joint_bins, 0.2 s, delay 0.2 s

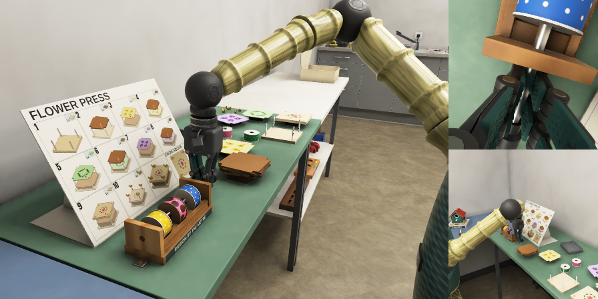R joints 131 24 55 105 125 67 -30, 686 -11 51, -1 3 -100, 100 5 -1, 8. Torso joints 437. Camera 293 669 447, 41 -84 -36, -89 -45 2

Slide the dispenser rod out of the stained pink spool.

130 134 124 130 125 132 125 0 128
